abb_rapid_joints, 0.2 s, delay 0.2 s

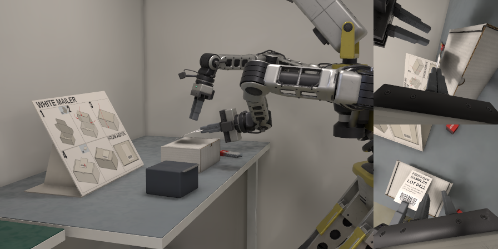R joints 111 58 -105 96 -84 75 21, 516 -285 927, 29 9 -95, 29 -96 -1, 30. L joints 98 -18 -119 91 -164 80 31, 477 -194 892, 93 -31 -21, -20 6 -98, 0. Torso joints 303. Base. Camera 465 1507 1143, 4 -99 -14, -100 -4 -1
T_ROB_R: MoveAbsJ [111.3,57.7,-105.5,96.3,-84.5,74.8,21.2], vmax, fine, tool0;
T_ROB_R: g_MoveTo 29.8;
T_ROB_L: MoveAbsJ [97.6,-17.8,-119.3,90.9,-163.8,80.5,30.5], vmax, fine, tool0;
T_ROB_L: g_MoveTo 0.0;
Set_torso [302.9];
Set_base [0.0,0.0,0.0];

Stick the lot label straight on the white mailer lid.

T_ROB_R: MoveAbsJ [105.8,42.8,-107.5,87.0,-88.1,70.5,37.0], vmax, fine, tool0;
T_ROB_L: MoveAbsJ [96.8,-19.9,-123.2,89.3,-164.0,80.4,34.3], vmax, fine, tool0;
Set_torso [302.1];
